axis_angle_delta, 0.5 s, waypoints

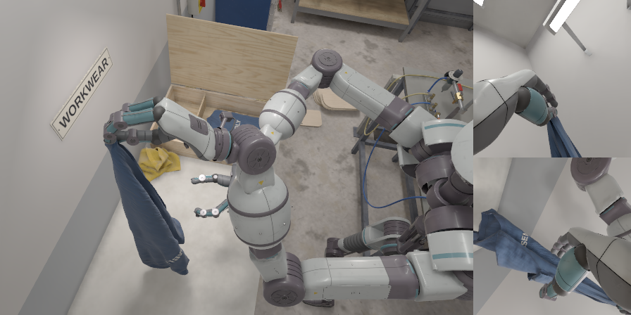R 764 118 1302, 92 37 -9, -37 93 1, 89, tips 21 3 154, 30 113 155, 6 113 155. L 868 218 1715, 91 33 -26, -25 -8 -97, 0, tips 23 -53 151, 31 -72 154, 6 -70 153. Base. Camera 626 497 2146, 5 -54 -84, -98 -19 6

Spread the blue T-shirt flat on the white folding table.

right position: 0.7 0.3 0.0; rotation: -0.40 -0.82 0.41 0.2; gripper: 8.4; thumb: 0.0 0.2 0.0; index: 0.0 -0.2 0.0; middle: 0.0 -0.5 0.0
left position: 0.0 -0.1 0.0; thumb: 0.3 -2.5 -1.2; index: -0.3 2.2 -0.9; middle: 0.0 0.6 -0.3
base: 0.0 0.0 0.0
